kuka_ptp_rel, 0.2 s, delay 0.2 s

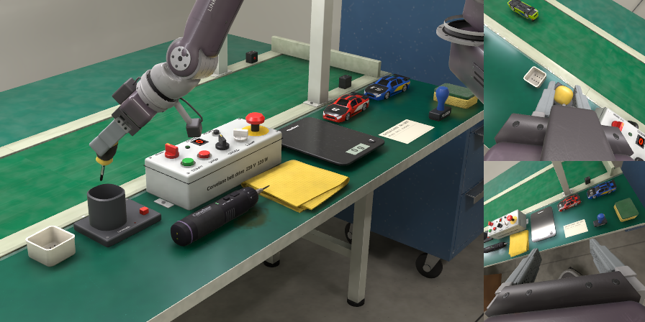R joints -18 -1 58 105 -55 -30 -140, 400 22 1033, 39 56 -73, 66 -72 -20, 94. L joints 90 62 10 82 -36 -22 22, 112 792 928, 22 67 -71, 95 -31 0, 36. Torso joints 802. Camera -1101 650 1459, 90 -7 -43, -7 -100 0

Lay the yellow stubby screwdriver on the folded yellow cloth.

L: PTP_REL {A1 -0.27, A2 -0.74, A3 0.15, A4 0.79, A5 -0.57, A6 0.59, A7 -0.50}
L: GRIP(26.6)
